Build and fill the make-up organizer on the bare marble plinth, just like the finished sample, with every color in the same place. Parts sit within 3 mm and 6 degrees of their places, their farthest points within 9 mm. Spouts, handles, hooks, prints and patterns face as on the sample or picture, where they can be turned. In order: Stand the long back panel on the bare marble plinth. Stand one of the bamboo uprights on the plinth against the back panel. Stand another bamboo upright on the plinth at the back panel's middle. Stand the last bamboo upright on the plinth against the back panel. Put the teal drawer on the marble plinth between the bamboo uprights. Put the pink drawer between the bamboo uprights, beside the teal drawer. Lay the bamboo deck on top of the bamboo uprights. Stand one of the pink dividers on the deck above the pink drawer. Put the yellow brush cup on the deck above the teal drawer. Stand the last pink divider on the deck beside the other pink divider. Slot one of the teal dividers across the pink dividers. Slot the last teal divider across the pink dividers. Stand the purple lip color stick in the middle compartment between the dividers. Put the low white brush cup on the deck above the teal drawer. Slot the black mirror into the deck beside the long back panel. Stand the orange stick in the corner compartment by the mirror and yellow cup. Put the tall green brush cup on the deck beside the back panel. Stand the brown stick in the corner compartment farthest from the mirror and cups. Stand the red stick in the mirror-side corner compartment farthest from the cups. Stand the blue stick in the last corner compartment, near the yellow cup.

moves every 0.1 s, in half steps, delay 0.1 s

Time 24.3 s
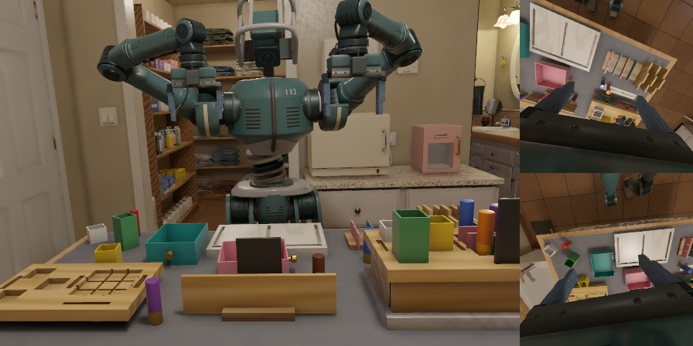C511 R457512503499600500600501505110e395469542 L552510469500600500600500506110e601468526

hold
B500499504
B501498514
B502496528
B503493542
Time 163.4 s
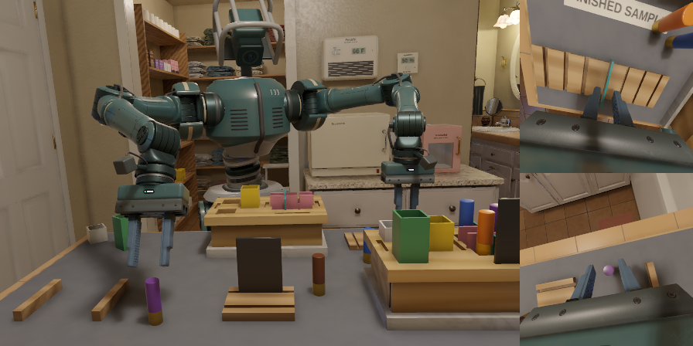C511 R450564393496587450400500507041e412499481 L584572470500600500400500508022e603496540

hold
L500500500
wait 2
L500512500500498500500
L500526500
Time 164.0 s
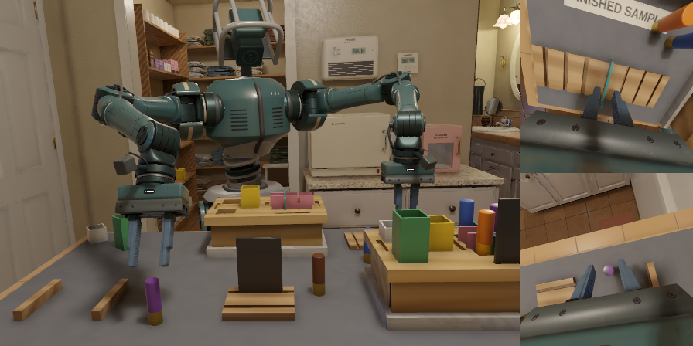C511 R450564393496587450400500507041e412499481 L584572470500600499400500508022e603495540

L500536500
L500538500
L500534500
L500524500
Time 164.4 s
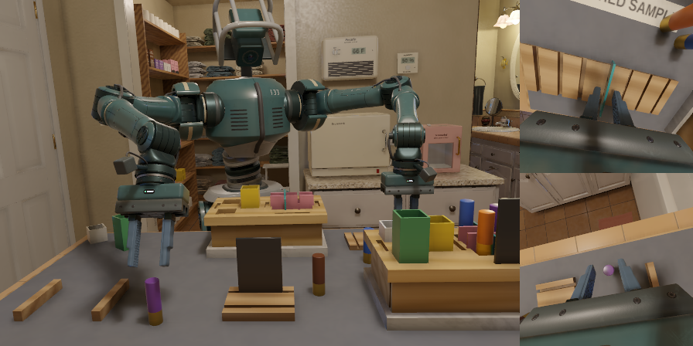C511 R450564393496587450400499507041e412499481 L584580470500600500400500507022e602500538

L500516500
L500510500
hold
hold
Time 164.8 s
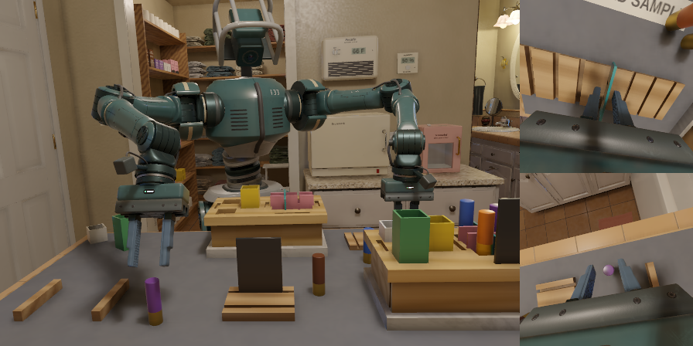C511 R450564393496587450400500507041e412499481 L584583470500600500400500507022e602501538

L500500500500500500478
hold
hold
hold
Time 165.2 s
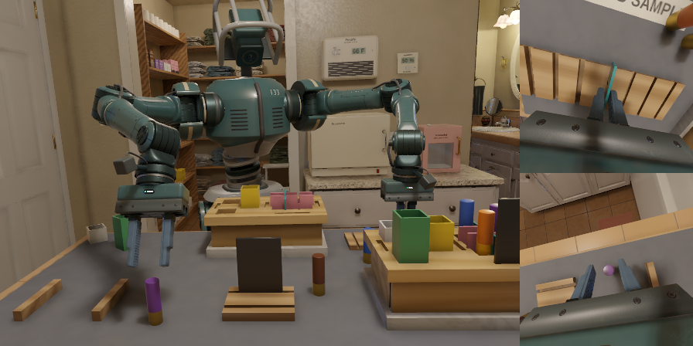C511 R450564393496587450400500507041e412499481 L584583470500600500400500507003e602501538

hold
hold
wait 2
L500474500
L496448501
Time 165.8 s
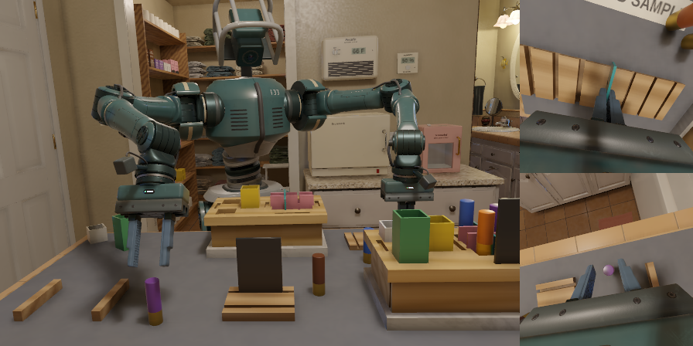C511 R450564393496587450400499507041e412499481 L584581470500600500400500507003e602500538

L477426503
L456424507
L432432510
L414448512
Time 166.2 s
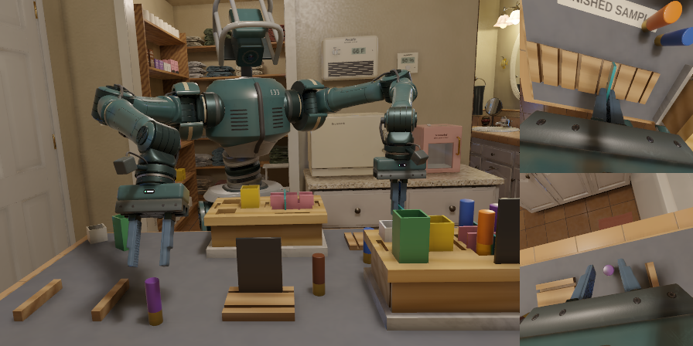C511 R450564393496587450400499507041e412499481 L575566471500600499400500507003e602492540

L405460514
L405462514e469466481
L405462514
L403462514
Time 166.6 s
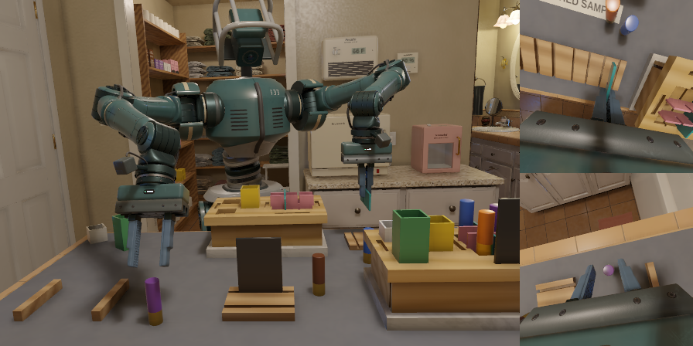C511 R450564393496587450400499507041e412499481 L555558474500600499400500507003e596485536

L403462514
L405462514
L405460514
L407466515
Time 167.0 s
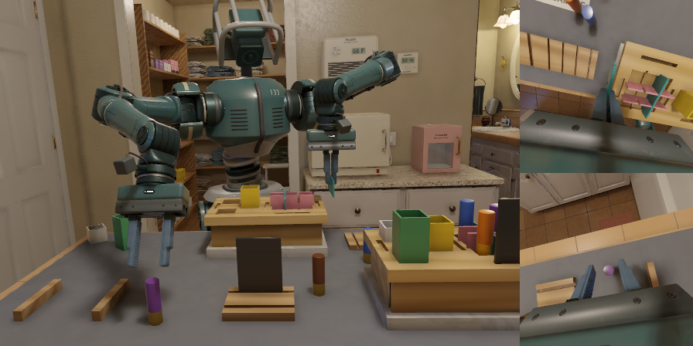C511 R450564393496587450400499507041e412499481 L535549477500600499400500507003e587480531

L416482510
L432502510
L460514506
L485518501
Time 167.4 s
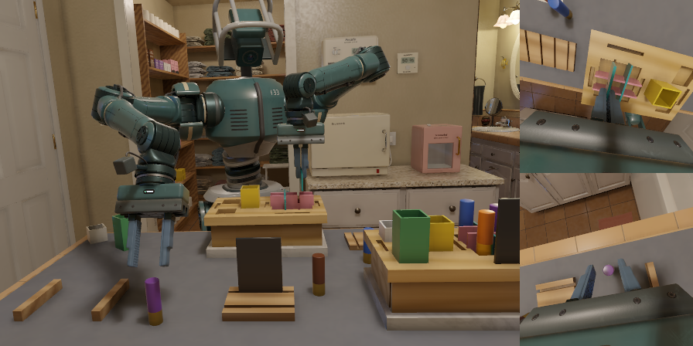C511 R450564393496587450400500507041e412499481 L521548479500600500400500507003e578479526

L498512500
hold
hold
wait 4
L500502500
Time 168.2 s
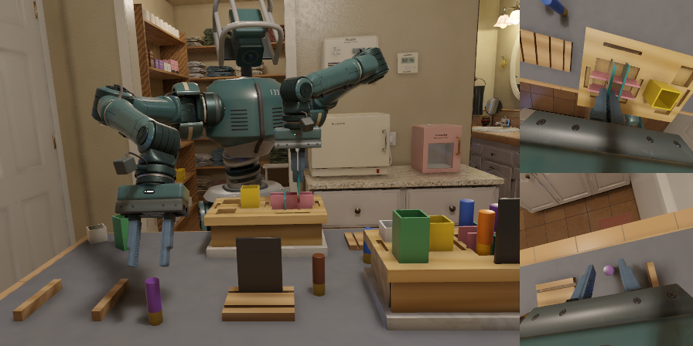C511 R450564393496587450400500507041e412499481 L520550479499600500400499507003e578479526

L500506500
L500512502
L500514502
L500518500
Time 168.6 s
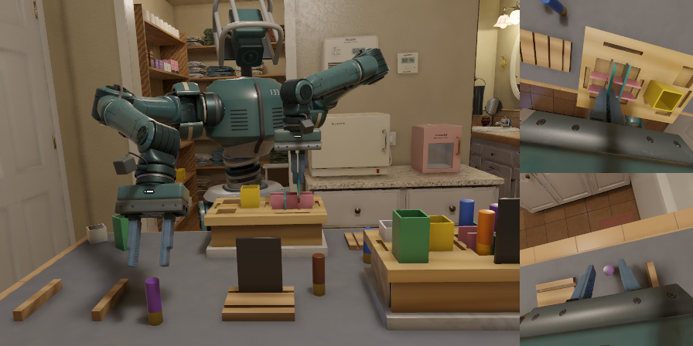C511 R450564393496587450400500507041e412499481 L520552479499600500400499507003e578480526

L500522500e497504497
L500524500
L502524500
L502524500
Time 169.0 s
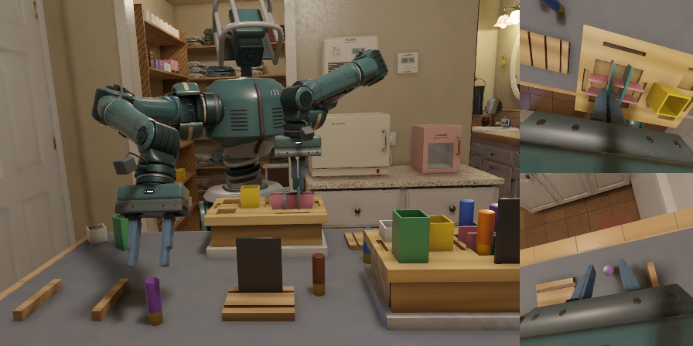C511 R450564393496587450400500507041e412500481 L520556479499600499400499507003e578481525

L500520500
hold
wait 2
L502502502
L502498502
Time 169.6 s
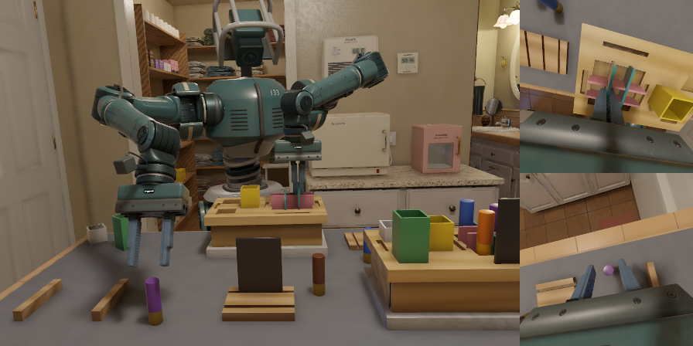C511 R450564393496587450400500507041e412500481 L520557479499600499400499507003e578482525

hold
L500498502
hold
hold
